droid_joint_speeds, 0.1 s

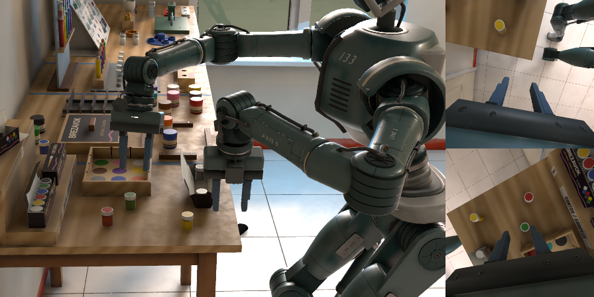R joints 87 9 -87 62 94 -74 -24, 570 33 111, 7 31 -95, 97 -25 -1, 42. L joints 78 67 -74 121 93 -90 -38, 380 251 125, 0 -13 -99, -100 3 -1, 44. Torso joints 345. Base. Camera 536 1478 780, -10 -91 -40, -99 9 4

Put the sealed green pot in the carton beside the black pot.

[-0.03, -0.05, -0.01, -0.06, -0.02, 0.03, -0.02, 0.62, -0.01, 0.03, 0.01, 0.02, 0.02, 0.02, -0.05, 0.60, 0.000, 0.000, 0.000, 0.00]
